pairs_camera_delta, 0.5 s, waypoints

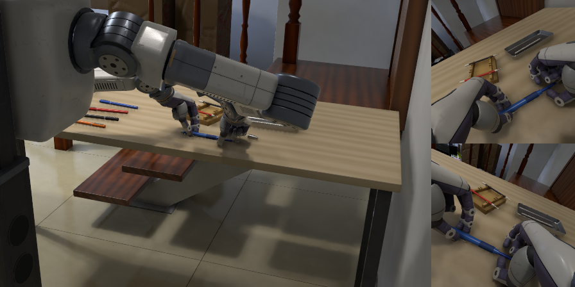R 21 -9 1554, -28 79 55, 34 -45 82, 9, tips 17 30 106, 18 65 108, 6 43 74, -10 40 65, -22 40 58. L -71 -37 1577, 25 93 27, -45 36 -82, 6, tips 17 -36 124, 24 -57 125, 6 -56 123, -10 -43 56, -22 -42 51. Base. Camera 603, 4 -92 -39

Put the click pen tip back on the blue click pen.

R: position x=+46 y=-23 z=-5 rotation rx=-2.0 ry=+2.2 rz=-3.2 grip=+1 thumb thumb_x=+0 thumb_y=+0 thumb_z=+0 index index_x=+0 index_y=+0 index_z=+0 middle middle_x=+0 middle_y=+0 middle_z=+0 ring ring_x=+0 ring_y=+0 ring_z=+0 little little_x=+1 little_y=+0 little_z=+1 | L: position x=-3 y=+20 z=+9 rotation rx=-0.7 ry=-0.8 rz=+0.9 grip=-6 thumb thumb_x=+0 thumb_y=-21 thumb_z=-7 index index_x=-3 index_y=+10 index_z=-4 middle middle_x=-1 middle_y=+6 middle_z=-1 ring ring_x=+0 ring_y=+0 ring_z=+0 little little_x=+0 little_y=+0 little_z=+0 | base forward=+0 left=+1 turn_left=+0.0
